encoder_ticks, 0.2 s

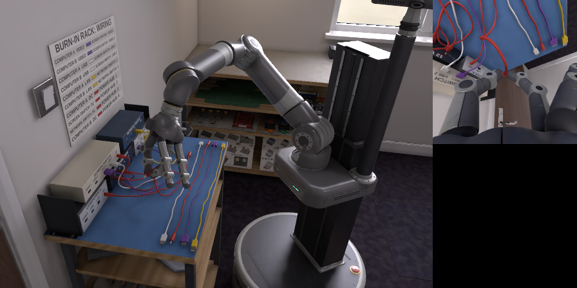R joints 66 53 99 103 -80 75 -87, 653 22 151, 41 19 -89, -33 94 5, 4, tips 0 -16 174, 30 125 157, 0 12 177, -30 127 155. Torso joints 534. Base. Camera 811 855 756, -34 -78 -52, -92 38 3
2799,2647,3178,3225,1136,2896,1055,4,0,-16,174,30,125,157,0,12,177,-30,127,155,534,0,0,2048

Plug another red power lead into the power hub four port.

2891,2607,3207,3300,1106,2869,1244,0,0,17,155,30,124,158,0,-38,142,-30,127,155,534,0,0,2048
